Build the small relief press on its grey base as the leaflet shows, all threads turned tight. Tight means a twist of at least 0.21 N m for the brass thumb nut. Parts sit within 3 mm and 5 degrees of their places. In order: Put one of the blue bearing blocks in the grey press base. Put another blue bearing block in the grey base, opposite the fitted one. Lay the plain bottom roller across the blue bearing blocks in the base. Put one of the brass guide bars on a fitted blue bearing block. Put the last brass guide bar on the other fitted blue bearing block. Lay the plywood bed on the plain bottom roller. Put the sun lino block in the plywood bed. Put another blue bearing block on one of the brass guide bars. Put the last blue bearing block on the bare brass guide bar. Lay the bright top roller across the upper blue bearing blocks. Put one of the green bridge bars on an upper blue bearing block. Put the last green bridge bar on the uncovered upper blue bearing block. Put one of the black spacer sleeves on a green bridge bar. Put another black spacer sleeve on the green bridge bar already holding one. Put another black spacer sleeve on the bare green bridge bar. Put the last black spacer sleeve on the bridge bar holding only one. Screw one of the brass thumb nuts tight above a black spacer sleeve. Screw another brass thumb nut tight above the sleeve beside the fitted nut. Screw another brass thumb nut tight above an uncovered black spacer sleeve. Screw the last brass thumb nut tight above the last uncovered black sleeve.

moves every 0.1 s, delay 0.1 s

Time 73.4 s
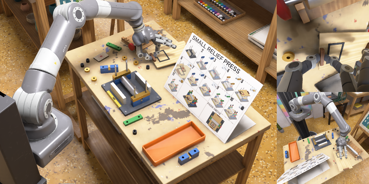C544 R519813634538593496588466534007t500481675i530614666m500511678r470613666e434709568

R500487500i500492505r500492505
R500474500i500493504r500492505
R498460497t500513495i500493504m500478489r500492505
R495453493i500494503r500494503
R490453486500500499500t500515494i500495502m500472485r500497501
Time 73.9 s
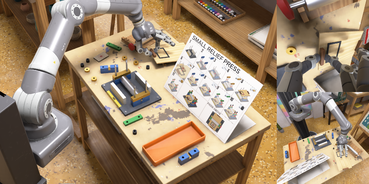C544 R518800633538593496588466534008t500481675i530602673m500513679r470602674e431699565

R484458477500499499500t500517493i500496502m500469482r500499500
R479464470500498499500t500520491i500496502m500465479r500497501
R476470465499497499500t500522490i500496502m500462476r500496502
R474477462499497500500t500524489m500459474r500496502e473461472
R473482461499497500500
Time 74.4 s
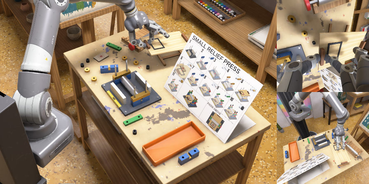C544 R509781620539592498586464537007t500482675i530597676m500512678r470597675e421679554

R472485459499497499500
R471488457499497499500r500499500
R471491457499497500500
R471493458500498500500
R471495458500498500500
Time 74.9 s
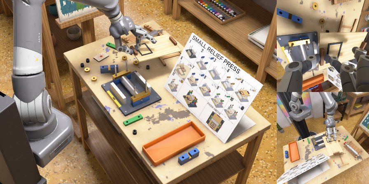C544 R492773595539592501583464543006t500482675i530595676m500511678r470594676e407657529

R471496457499497500500
R471498457499497499500
R471501458499497499500
R472507459499498500500
R475512462499498500500
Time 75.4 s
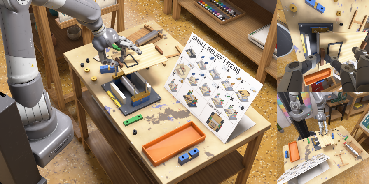C544 R477772574540592504580463547006t500482675i530595676m500511678r470594676e405648507

R482517474
R490519486
R495513495
hold
hold
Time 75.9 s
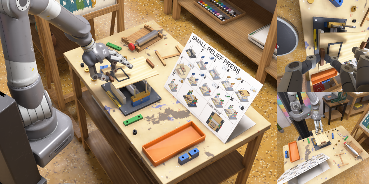C544 R468780562540592504579464549006t500482675i530595676m500511678r470594676e407646499

hold
hold
hold
R501502500502499498500
R501507500502498496500
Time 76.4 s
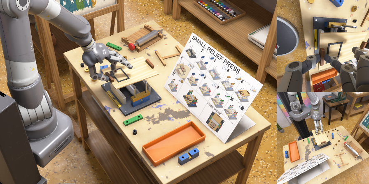C544 R468780562540592504579464549006t500482675i530595676m500511678r470594676e406646499

R500515500502498496500
R500524501502499497500
R500530500502499498500
R500531500
R500524500
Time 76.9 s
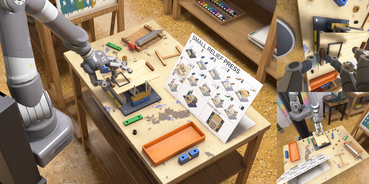C544 R469793562544590508576459550006t500482675i530595676m500511678r470594676e399651516

R500516500
R500507499
Rm500459473
hold
hold
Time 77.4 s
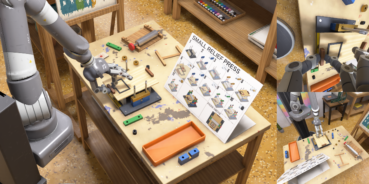C544 R469799562544590508576458550006t500482675i530595676m500511678r470594676e397654521

R500500500
R500501500
R500502500500501499500
R500503500
R499504500
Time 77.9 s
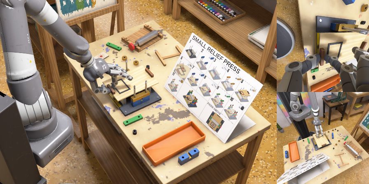C544 R469799562544589508576458549006t500482675i530595676m500511678r470594676e397655523

R500505500
R500505500
R500503500
hold
hold
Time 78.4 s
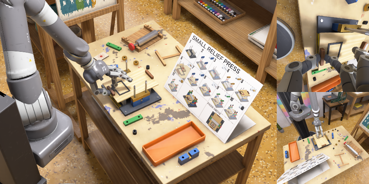C544 R468802562544589507576458549006t500482675i530595676m500511678r470594676e396656526

R500500500t500520492m500464478
R500501501t500509497m500484493
Rt500499500m500501500
Rt500498500m500502500
R501500500t500497500m500503500
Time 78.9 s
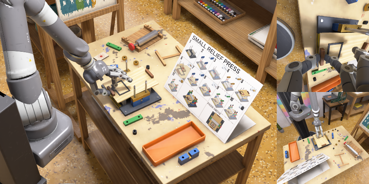C544 R468802562544589508576458549009t500480675i530595676m500513679r470594676e395656526

R501498500t500496500m500502499
R500487500t500492500i500512494m500510499r500513494
R499475502500499501500t500492500i500517491m500509499r500520489
R497465511500496501500t500496500i500517490m500506500r500520488
R497460520499493502500t500501500i500514490r500515490
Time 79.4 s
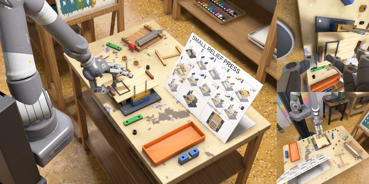C544 R468794563544590509576458550026t500472675i530607670m500522678r470608670e400650513

R495467528498487503500t500503500i500511491r500512490
R494478531498481504500i500511491r500509493
R496489521499486503500
R499496508i500505496r500505496
hold
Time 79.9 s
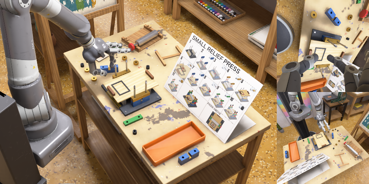C544 R466781575536592516564463568025t500475675i530623658m500523678r470622660e407647504

hold
Rt500500501
Rt500492504m500508503
Rt500473507m500529506
Rt500450505m500550504
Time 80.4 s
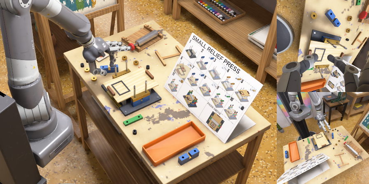C544 R466781576536592516564463567040t500468679i530625657m500531681r470625657e407647504

Rt500444499m500552499
Rt500454494m500543494
hold
Rt500487495
hold
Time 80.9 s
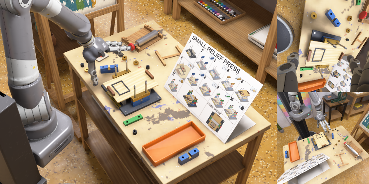C544 R466781576536592516564463567152t500410677i530625657m500589679r470625657e407647504

Rt500500499m500498500
R499502504500499500500t500510499m500489499
R498504509t500511500
R497505513499497501500t500510499m500490499
R497506516499495502500t500508499m500489499
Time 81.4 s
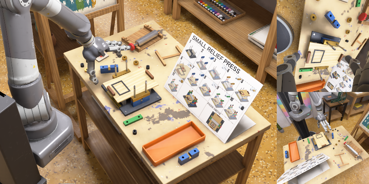C544 R465783579535592516562464569136t500420676i530625657m500578678r470625657e406648508

R497507518499492502500t500507499m500488500
R496507519499489502500t500506500m500488500
R496507519499488503500t500507500m500487500
R497506518499487503500t500507500m500487500
R497506517498486503500t500508500m500487500
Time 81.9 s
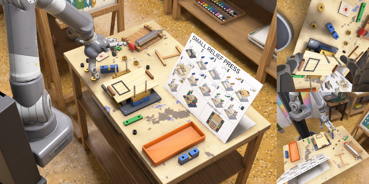C544 R463786589528594519551468580111t500428676i530625657m500562678r470625657e409650515

R496507517498486503500t500508500m500487501
R497507518498486503500t500509500m500488496
R497507518498486503500t500509500m500488491
R497506518498487503500t500510500m500490488
R496506518498487503500t500510500m500495493
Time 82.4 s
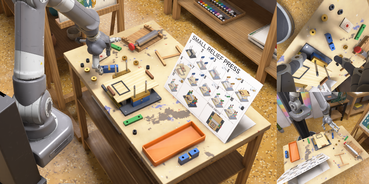C544 R460791600517596521526475593077t500440676i530625657m500540670r470625657e417654523

R496507518498486503500t500510500m500496493
R497507518498486502500t500509498m500498496
R497507518497487502500t500511491
R497507518497487502500t500512486
R497507518497486501500t500509493m500497499r500499500
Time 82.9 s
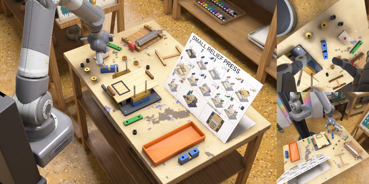C544 R458795610508598518501482598057t500456670i530625657m500536663r470625657e425660531

R497507518497486501500t500506502i500495504m500489496r500496503
R496507519497487501500t500498502i500501500m500501500r500500499
R496507519497487501500t500501494i500501499r500502499
R497507518497487501500
R497507518497487501500e505515516
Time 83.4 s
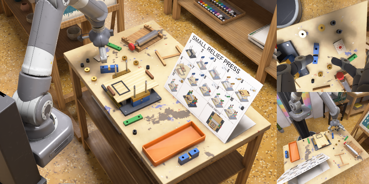C544 R456798619502599513477488597050t500461665i530624657m500535663r470625656e429666538

R496507518497486500500t500499498m500501500
R495508519497486500500
R496508518497487500500
R497508518497487500500
R496509518497486499500
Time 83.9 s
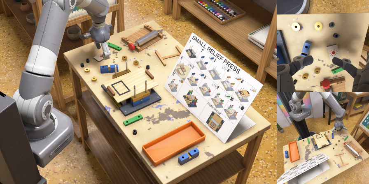C544 R454803630499600506450494587052t500461661i530625657m500537663r470624658e433677549

R496510518497487499500
R496511517497488499500
R497511517498489499500
R497512515499492499500
R497513512499495499500
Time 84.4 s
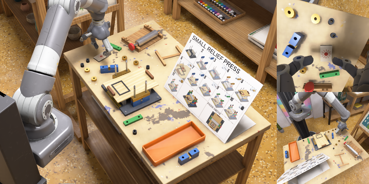C544 R452809640500600500432500574052t500461661i530625657m500537663r470624658e433688558

R497511508500497500500
R499509504
R501505501
R500502500500500500500
hold
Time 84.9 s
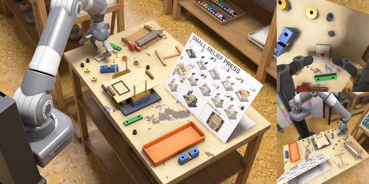C544 R451814642500600500430500572052t500461661i530625657m500537663r470624658e433692560

hold
R501509500
R501517500
R500518500
R500513500
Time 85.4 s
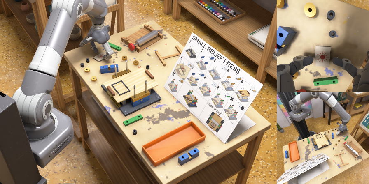C544 R451819642500600500430500572052t500461661i530625657m500537663r470624658e434695562

R500506499
hold
R500501500
hold
Rt500504497m500496497
Rt500505497m500495497
Rm500495498
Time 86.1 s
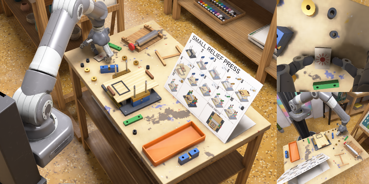C544 R451821642500600500430500572049t500463659i530625657m500535662r470624658e434696562

Rm500496499
Rm500495500
Rm500495500
Rt500497502m500495500
Rt500503500i500499501m500499499
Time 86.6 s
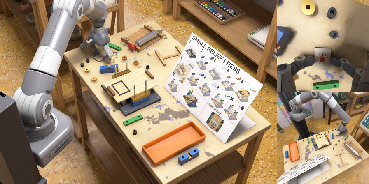C544 R451821642500600500430500572040t500466657i530625657m500529660r470624658e434696562

Rt500506499i500494505m500497498r500497502
Ri500493506r500493506
Ri500492506m500496499r500491507
Ri500492506m500496499r500494505
Ri500492506r500496503
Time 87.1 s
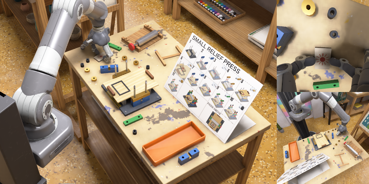C544 R451821642500600500430500572037t500468658i530618662m500528659r470616665e434696562

Ri500492505
Ri500492505
Rt500504499i500492505r500498501
R501499499i500492505m500495499r500498501
R501495499
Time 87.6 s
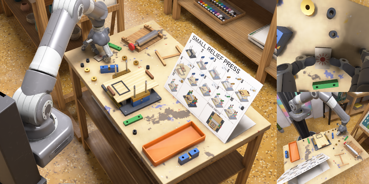C544 R451820643499600501430499572037t500469658i530610668m500528660r470611668e435696562

R501493499i500492505
R500490499
R499481500
R500470499
R502459496500501500500
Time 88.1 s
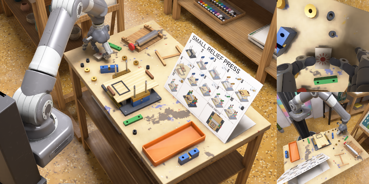C544 R451813642500600500430500572037t500469658i530601673m500529660r470605672e433691559

R504452492500505500500
R505455486500517500500
R506465481500531500500
R507475481500538501500
R507482483500540501500
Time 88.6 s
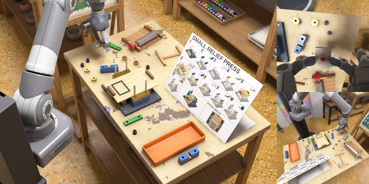C544 R454791635500600502458499591037t500469658i530601674m500529661r470605672e429676549

R507486483500541501500
R507487482501541500500
R508488480501541500500
R507490480501541500500
R507491480500541500500
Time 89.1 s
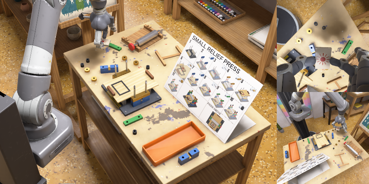C544 R457784626501600503529497596037t500469658i530601674m500529661r470605672e424669543

R507492480500540499500
R508493480500540499500
R508494479500541499500
R508495479500541499500
R508495479500541499500
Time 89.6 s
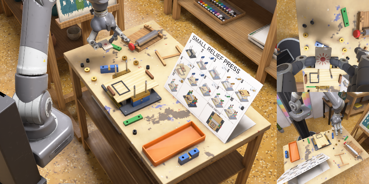C544 R462780613505600502592495538037t500469658i530601674m500529661r470605672e416662536

R508495479500540499500e486496496
R508496479500540499500
R507497479499541499500
R508497479499541499500
R509498479499540499500
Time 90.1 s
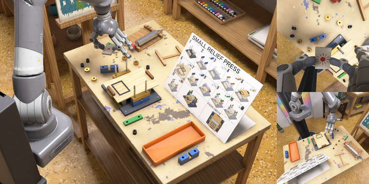C544 R466777603506600498594493467037t500469658i530601674m500529661r470605672e411660534

R509498479499540499500
R509499479499541499500
R509500479498541499500
R509501479498540500500
R508503479499540500500
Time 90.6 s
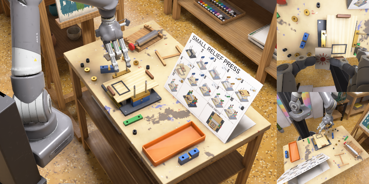C544 R472777589503600491534491406037t500469658i530601674m500529661r470605672e407661535

R509504479498541500500
R509505479498541500500
R509507480499540500500
R508509480499540500500
R508513479499540500500
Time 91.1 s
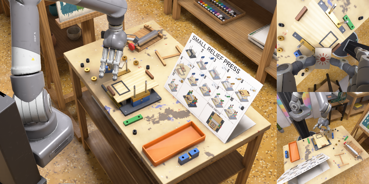C544 R476780578495599490456489411037t500469658i530601674m500529661r470605672e406664539

R508520480499538501500
R508532483499529501500
R506541486499518500500
R503539491500508500500
R501529497500502500500
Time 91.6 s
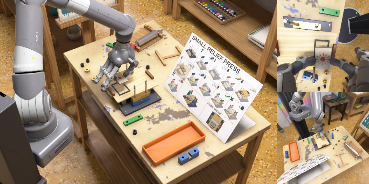C544 R480796568489599492416487447037t500469658i530601674m500529661r470605672e409674550

R500515499
hold
hold
hold
R501501501500500501500
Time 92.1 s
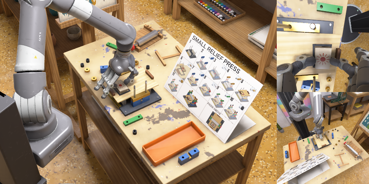C544 R480802568489599493416487448037t500469658i530601674m500529661r470605672e410676552

R502502501499500503500
R502503501
R501503501
R499502500
R499502500
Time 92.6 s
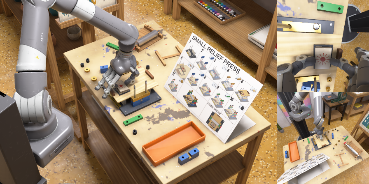C544 R480803569486599492416484448037t500469658i530601674m500529661r470605672e412677554

hold
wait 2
Rt500502499m500498499r500503498
Rt500499500m500499500r500501500
Rt500498500m500502500
Rt500497500m500503500
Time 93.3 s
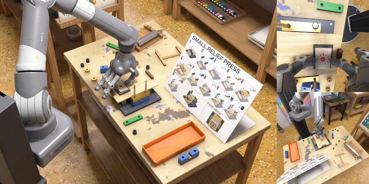C544 R480804569486599492416484448037t500469658i530601674m500529661r470605672e412678554

Rt500495500i500503498m500506500r500503498
Rt500495501i500513492m500506501r500511493
Ri500516490r500512491
Ri500516489
R500496500i500512491r500505496
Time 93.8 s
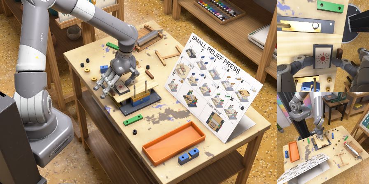C544 R480804569486599492416484448048t500463659i530614666m500535661r470614666e412678554

R500489500i500508493r500506495
R500480499i500505495
R500472499i500503497
R500475500r500505496
R500488500
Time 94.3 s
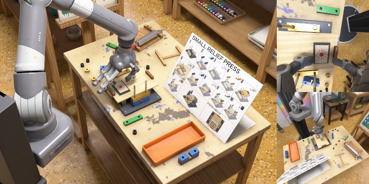C544 R480794568487599492416485448050t500463659i530624657m500535662r470616665e409672548

R500498500499501501500r500505496
R500501500r500505496
Rr500505495
Rt500497503m500502502r500504496
Rt500487511m500514511r500504496
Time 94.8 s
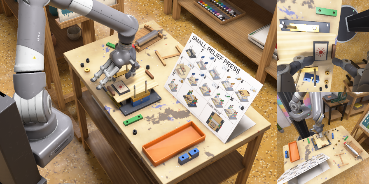C544 R480792568486599491416483449050t500463659i530625657m500536662r470621660e410672549

Rt500466519m500534518
Rt500457516m500544515
Rt500461508m500539506
Rt500474499m500523499
Rt500486497m500510498
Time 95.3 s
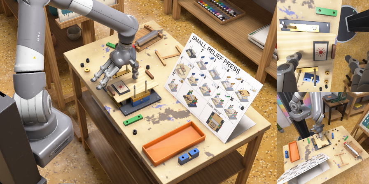C544 R480792568486599491416483449150t500414678i530625657m500587679r470621660e410672549

hold
hold
R500488500
R500473501
R499459502500499500500
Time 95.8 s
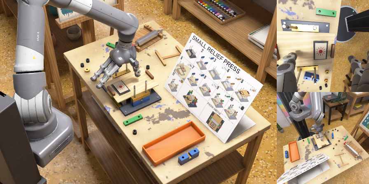C544 R480786569486599492416484448152t500408676i530625657m500590678r470621660e409669546

R498452505500496500500t500504500m500496500r500503497
R495457512500484499500t500512500m500488500
R493466519501472499500t500512500m500488500
R492478523501466499500t500511499m500489499r500504496
R491487525501463499500t500508499m500489499
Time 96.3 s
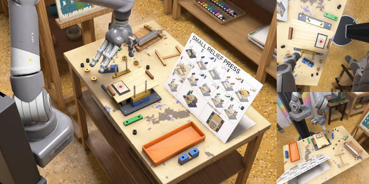C544 R477766576492599489441486421134t500420676i530625657m500577678r470620661e405661535

R490494526501463499500t500507500m500489500
R491499526502463499500t500506500m500488500
R491503526503463500500t500507500m500494500
R491505525503463500500t500507500m500495500
R491507525503464500500t500508499m500496500
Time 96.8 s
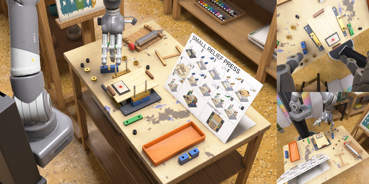C544 R473765589500599490502490401112t500429676i530625657m500564678r470620661e406660533

R491509525503464500500t500503500m500498500
R491511524502463501500t500500501i500497503m500493500r500503497
R492513522502463501500t500499500i500500501m500499500r500505496
R493515521503463502500t500504500
R493518520503463502500t500502499i500501499m500501500
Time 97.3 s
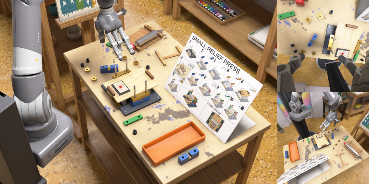C544 R468772604504600496574494433103t500433676i530625657m500559678r470621660e410662536

R494520518502464502500t500504500i500498501m500495500r500502498
R495521516501464502500t500503500i500502498m500501500r500503497
R496524513501464502500
R496529511501465503500
R497537509501474502500r500504496
